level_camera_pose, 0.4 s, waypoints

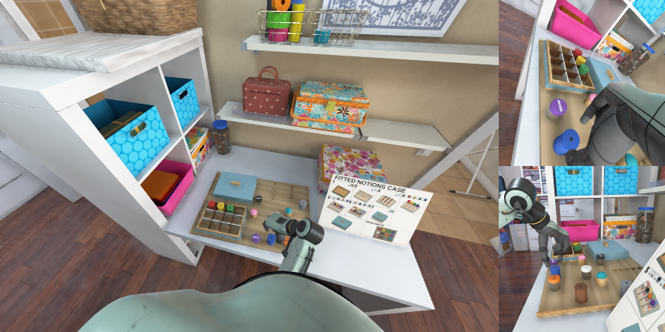R 109 783 311, 0 100 0, -65 0 76, 33, tips 20 20 148, 19 92 150, 8 52 90, -13 49 79. Base. Head 33 46. Camera 878, 0 72 70, 100 0 0
R527696328500600500435500576033t500500500i500500500m500500500r500500500 B500500500 E500500

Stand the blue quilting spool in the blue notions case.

R527704328500600500435500576026t500504500i500495500r500500499
